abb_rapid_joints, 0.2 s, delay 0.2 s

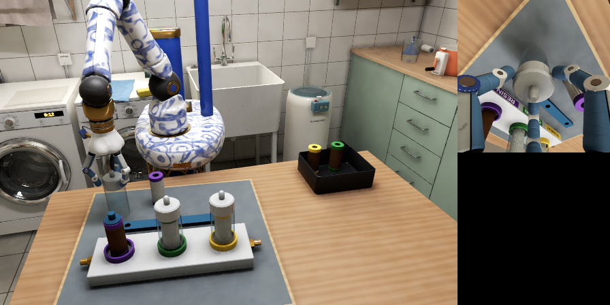R joints 56 22 39 118 -20 46 -114, 421 -150 995, 0 -1 -100, -34 94 -1, 60, tips 0 -39 146, 33 18 146, -33 19 146. Torso joints 582. Base. Camera 1278 70 1507, -88 11 -47, 13 99 -2
MoveAbsJ [55.5,21.8,39.1,117.9,-19.7,46.2,-114.2], vmax, fine, tool0;
g_MoveTo 59.8;
Set_thumb [0.0,-38.6,146.1];
Set_index [32.7,18.3,146.2];
Set_middle [-32.7,18.6,146.1];
Set_torso [582.1];
Set_base [0.0,0.0,0.0];

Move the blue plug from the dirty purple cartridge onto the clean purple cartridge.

MoveAbsJ [55.2,17.8,40.8,109.1,-14.4,57.8,-112.5], vmax, fine, tool0;
g_MoveTo 66.2;
Set_thumb [0.0,-41.6,146.1];
Set_index [36.0,20.3,146.2];
Set_middle [-35.2,19.8,146.1];
Set_base [-0.1,-0.1,0.0];
